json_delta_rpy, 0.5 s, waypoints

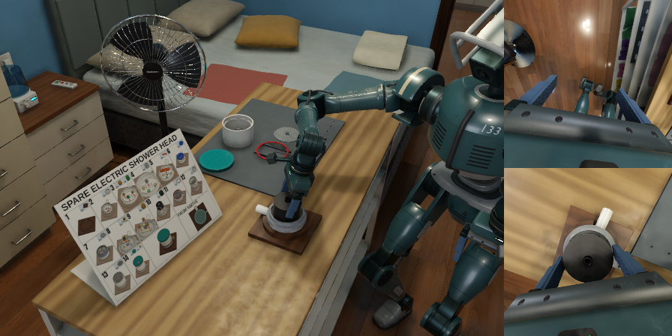R 532 -246 901, 22 -13 -97, -51 -86 0, 87. L 436 276 1037, 1 0 -100, 22 -98 0, 110. Base. Camera 1212 490 1802, -48 -63 -61, -80 60 0

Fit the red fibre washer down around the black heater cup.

{"right": {"position": {"x": 0.0, "y": 0.0, "z": 14.0}, "rotation": {"roll": 0.3, "pitch": -0.1, "yaw": 0.0}, "grip": 0.82}, "left": {"position": {"x": 0.8, "y": -0.5, "z": 0.6}, "rotation": {"roll": 0.0, "pitch": 0.0, "yaw": -0.5}}, "base": {"forward": 0.2, "left": -0.2, "turn_left": 0.0}}
